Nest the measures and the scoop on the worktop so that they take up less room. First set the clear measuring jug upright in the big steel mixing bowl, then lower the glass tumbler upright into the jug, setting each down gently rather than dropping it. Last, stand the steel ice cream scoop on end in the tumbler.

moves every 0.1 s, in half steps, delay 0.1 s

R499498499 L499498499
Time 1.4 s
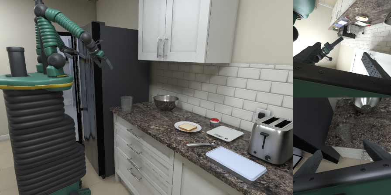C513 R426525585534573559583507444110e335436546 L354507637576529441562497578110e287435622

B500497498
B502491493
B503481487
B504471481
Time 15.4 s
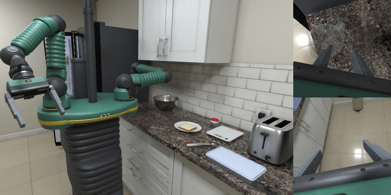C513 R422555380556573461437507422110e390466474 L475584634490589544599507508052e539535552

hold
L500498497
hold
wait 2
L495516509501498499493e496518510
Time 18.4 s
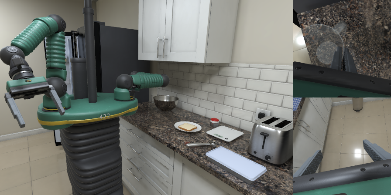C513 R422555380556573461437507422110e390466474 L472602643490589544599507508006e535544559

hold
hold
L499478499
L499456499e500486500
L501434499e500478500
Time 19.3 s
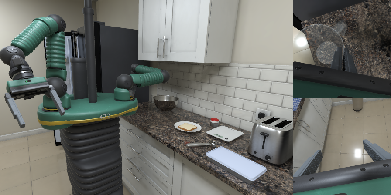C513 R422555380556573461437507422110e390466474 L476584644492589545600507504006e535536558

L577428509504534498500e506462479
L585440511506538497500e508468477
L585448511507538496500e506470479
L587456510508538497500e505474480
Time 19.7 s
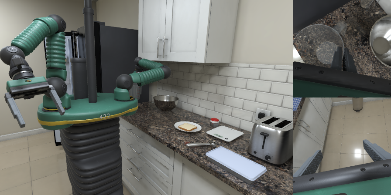C513 R422555380556573461437507422110e390466474 L492570646505587548598506479006e536528554

L587462510510538495500e505478480
L587466510510536493500e504482484
L587472510510536493500e502488489
L587480510512536493500
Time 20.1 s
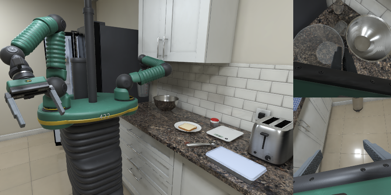C513 R422555380556573461437507422110e390466474 L511563648522584550589504454006e537523551

L587486510512536493500
L582494509511532491500e503498494
L574502506511528491500e503506497
L561510505510524493500e503510500
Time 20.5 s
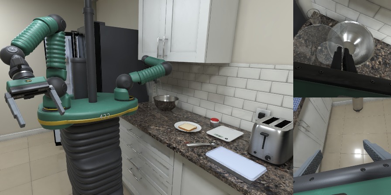C513 R422555380556573461437507422110e390466473 L530562651539578549575504433006e538521549

L551514504507520496500e503510500
L540516504504514496500e502510504
L528514502503510497500
L514508500
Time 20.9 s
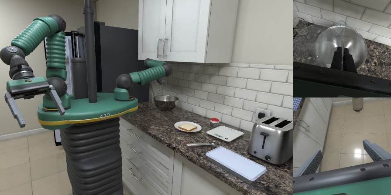C513 R422555380556573461437507422110e390466473 L541566652549574546564504424006e538524549

hold
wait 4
L496494499
hold
hold
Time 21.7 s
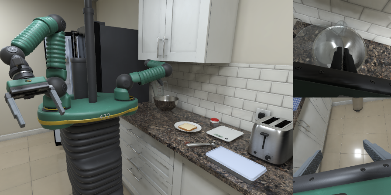C513 R422555380556573461437507422110e390466473 L542567652549574546564504423006e538524549

hold
L507510498500504500500
L517526499499506501500
L527540501499506504500
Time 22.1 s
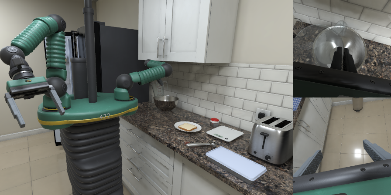C513 R422555380556573461437507422110e390466473 L542567652550574545563504423006e538524550

L534548502496506507500e506532503
L541554500493506510500e506536503
L544554500493504513500e504534504
L542552501493504516500e503530503
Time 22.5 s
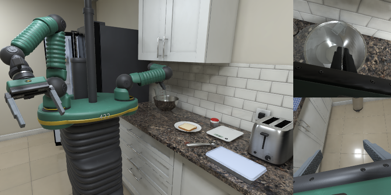C513 R422555380556573461437507422110e390466473 L551580653547579539559505419006e539532551

L538548500493502516500e500526508
L531542499492502514500e498528511
L525540499493502513500
L517536499496500510500
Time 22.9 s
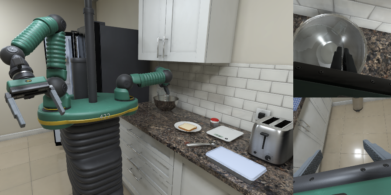C513 R422555380556573461437507422110e390466473 L559590653539586534557506418006e539536552

L510534498496500507500
L504528498
L499522499
L499512499
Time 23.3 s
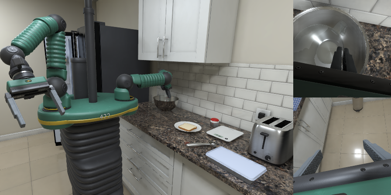C513 R422555380556573461437507422110e390466473 L562598653534589530556507418006e538540554

L499506499501500501500
L497502497
L497500497500500500524
L499500499
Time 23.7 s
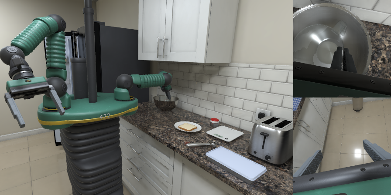C513 R422555380556573461437507422110e390466473 L562601653533589531556507418006e538541554

hold
hold
hold
hold
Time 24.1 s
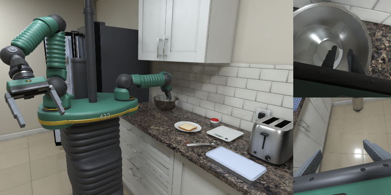C513 R422555380556573461437507422110e390466473 L562601653534589531557507418030e538541554

L493484496503500497500
L487472496504500493500
L481458491508500488500e509488484
L478448485509500487500e512486476
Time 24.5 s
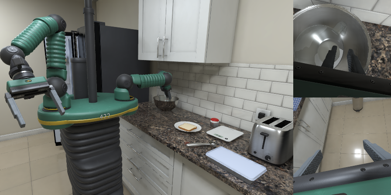C513 R422555380556573461437507422110e390466473 L560598653537587533557507418030e539539551

L478446480509500487500
L479448478509500487500
L482452481508500488500
L485460484507500490500
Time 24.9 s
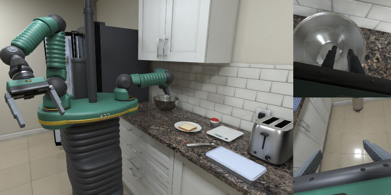C513 R422555380556573461437507422110e390466473 L556588649544581538557507418030e541535547

L491476489
hold
hold
hold
